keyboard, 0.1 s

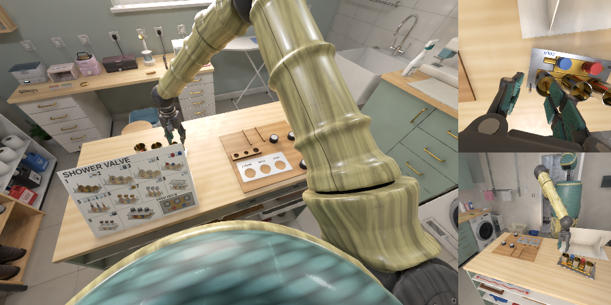R -256 607 597, 0 100 0, -100 0 7, 50. Base. Head -16 50. Camera 1615, 0 77 64, 100 0 0

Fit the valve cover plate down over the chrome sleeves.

> d13 r2 s2 e2
